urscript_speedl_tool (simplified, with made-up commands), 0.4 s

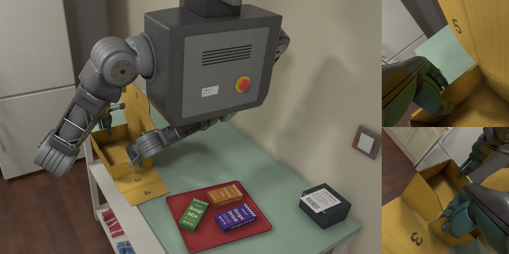R -169 819 1012, 8 97 25, -65 -14 75, 0, tips 10 40 123, 21 52 126, 5 52 124, -13 50 123. L -318 800 1210, 10 100 1, 35 -3 -94, 23, tips 15 -27 124, 21 -64 126, 4 -66 125, -12 -64 122. Base. Camera 865, 2 53 85, 100 -5 0

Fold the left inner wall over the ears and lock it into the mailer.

right: speedl(in_tool([0.000, 0.000, 0.000, 0.00, 0.00, 0.00]), a=5)
right: rq_move(255)
right: set_thumb([0.000, 0.000, 0.000])
right: set_index([0.000, 0.000, 0.000])
right: set_middle([0.000, 0.000, 0.000])
right: set_ring([0.000, 0.000, 0.000])
left: speedl(in_tool([-0.006, -0.001, 0.051, 0.00, 0.00, 0.00]), a=5)
left: rq_move(230)
left: set_thumb([0.000, -0.011, 0.000])
left: set_index([0.000, 0.011, 0.000])
left: set_middle([0.000, 0.015, 0.000])
left: set_ring([0.000, 0.015, 0.000])
set_base([0.000, 0.000, 0.000])
